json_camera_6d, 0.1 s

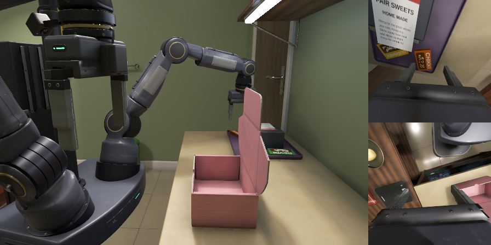R -123 7 350, 1 97 24, 27 -23 93, 110. L 248 -25 1101, -4 92 39, -99 2 -14, 73. Base. Camera 341, -1 -97 -24
{"right": {"position": [-0.123, 0.007, 0.350], "rotation": [-0.962, -0.057, 0.266, 0.272, -0.232, 0.934], "gripper": 0.110}, "left": {"position": [0.248, -0.025, 1.101], "rotation": [0.135, 0.392, -0.910, -0.990, 0.019, -0.138], "gripper": 0.073}, "base": [0.000, 0.000, 0.000]}

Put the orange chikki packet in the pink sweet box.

{"right": {"position": [-0.123, 0.007, 0.351], "rotation": [-0.962, -0.057, 0.266, 0.272, -0.232, 0.934], "gripper": 0.110}, "left": {"position": [0.266, -0.012, 1.124], "rotation": [0.275, 0.389, -0.879, -0.961, 0.072, -0.268], "gripper": 0.073}, "base": [0.000, 0.000, 0.000]}
